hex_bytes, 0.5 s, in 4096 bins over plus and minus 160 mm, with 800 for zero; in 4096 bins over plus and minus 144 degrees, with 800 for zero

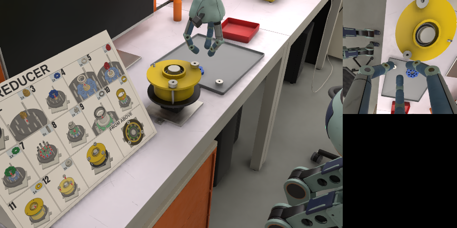R 92 481 916, 0 100 0, -63 0 78, 31, tips 0 -23 147, 20 12 146, -20 12 147. Base. Camera 657, 0 61 79, 100 0 0

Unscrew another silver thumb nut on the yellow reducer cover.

B956FC7F77FE801B4BC7F800800800800800800800800800800800800
